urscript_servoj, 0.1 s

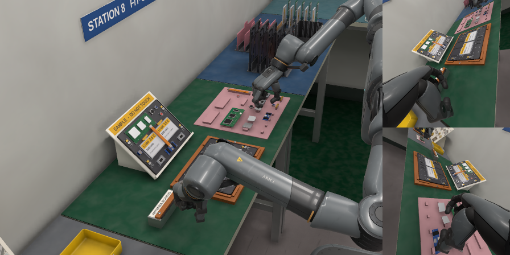R joints 48 98 -70 143 60 -33 28, 446 -185 65, 0 1 -100, 72 69 0, 23, tips 17 18 108, 26 71 109, 6 44 75, -13 40 67. L joints -2 67 11 106 91 -74 -36, 500 428 77, 0 -1 -100, -70 71 -1, 9, tips 17 -28 107, 26 -64 109, 6 -44 74, -13 -40 66. Torso joints 587. Base. Camera 184 1219 869, 31 -79 -53, -94 -34 -5
servoj([0.8445, 1.7146, -1.2144, 2.4948, 1.0546, -0.5697, 0.4964]) # right
rq_move(194) # right
set_thumb([0.017, 0.018, 0.108]) # right
set_index([0.026, 0.071, 0.109]) # right
set_middle([0.006, 0.044, 0.075]) # right
set_ring([-0.013, 0.040, 0.067]) # right
servoj([-0.0368, 1.1672, 0.1969, 1.8514, 1.5946, -1.2891, -0.6228]) # left
rq_move(230) # left
set_thumb([0.017, -0.028, 0.107]) # left
set_index([0.026, -0.064, 0.109]) # left
set_middle([0.006, -0.044, 0.074]) # left
set_ring([-0.013, -0.040, 0.066]) # left
set_torso([0.587])
set_base([0.000, 0.000, 0.0000])

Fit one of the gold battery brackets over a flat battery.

servoj([0.9045, 1.8160, -1.2286, 2.4390, 1.5831, -0.5069, -0.1319]) # right
rq_move(199) # right
set_thumb([0.017, 0.019, 0.108]) # right
set_index([0.026, 0.070, 0.109]) # right
set_middle([0.006, 0.043, 0.075]) # right
set_ring([-0.013, 0.040, 0.068]) # right
servoj([-0.0369, 1.1676, 0.1965, 1.8525, 1.5935, -1.2888, -0.6216]) # left
rq_move(229) # left
set_middle([0.006, -0.044, 0.075]) # left
set_base([0.000, 0.000, 0.0004])
